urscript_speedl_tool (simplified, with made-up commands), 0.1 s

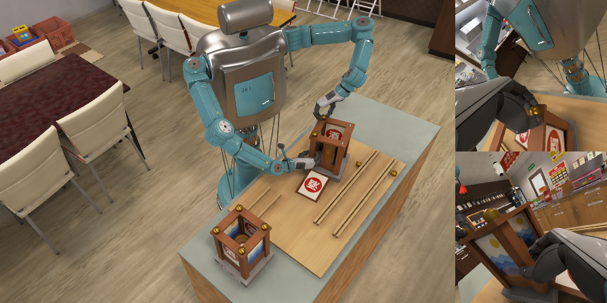R 270 1168 1055, 45 34 83, 88 1 -48, 18, tips 16 30 124, 21 62 125, 4 64 126. L 331 1047 1168, 1 100 0, 99 -1 15, 18, tips 15 -30 123, 23 -63 124, 6 -64 125. Base. Camera 2101, -7 73 68, 100 10 0

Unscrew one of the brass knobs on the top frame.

right: speedl(in_tool([0.000, 0.000, 0.000, 0.00, 0.00, 0.00]), a=5)
right: rq_move(246)
right: set_thumb([0.000, 0.000, 0.000])
right: set_index([0.000, 0.000, 0.000])
right: set_middle([0.000, 0.000, 0.000])
left: speedl(in_tool([-0.001, 0.004, 0.001, -0.02, 0.01, -1.78]), a=5)
left: rq_move(248)
left: set_thumb([0.003, -0.020, -0.004])
left: set_index([0.000, 0.000, 0.000])
left: set_middle([0.000, 0.000, 0.000])
set_base([0.000, 0.000, 0.00])
